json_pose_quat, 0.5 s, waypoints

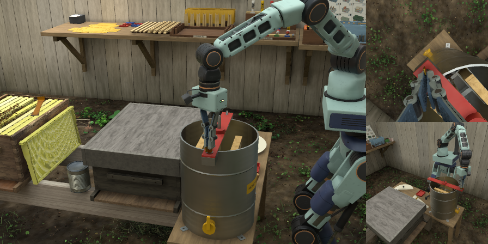R 467 429 405, -1 0 -100, 88 -48 -1, 3. Base. Camera 232 1605 1000, 24 -88 -40, -97 -25 -2
{"arm": {"position": [0.467, 0.429, 0.405], "rotation": [0.002, -0.859, -0.512, 0.004], "gripper": 0.003}, "base": [0.000, 0.000, 0.000]}

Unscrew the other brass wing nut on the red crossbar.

{"arm": {"position": [0.468, 0.428, 0.407], "rotation": [0.003, -0.425, -0.905, 0.002], "gripper": 0.000}}
